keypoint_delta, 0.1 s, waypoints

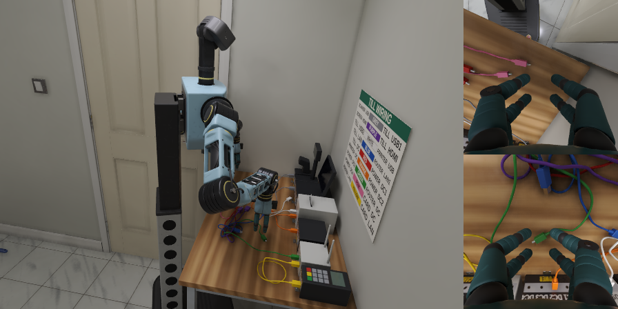R 162 731 933, 0 100 0, 17 0 99, 27, tips 19 -21 131, 19 22 131, -19 22 131, -19 -22 131. L 48 700 1414, 0 100 0, -22 0 98, 31, tips 18 23 131, 19 -24 131, -19 -23 131, -19 23 131. Base. Camera 798, 2 41 91, 100 -6 0

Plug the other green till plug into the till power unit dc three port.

R502503502495501507507501494t500500500i500500500m500499500r500501500 L500500500498500504500500496t500500499i500500500m500499500r500500500 B500500500
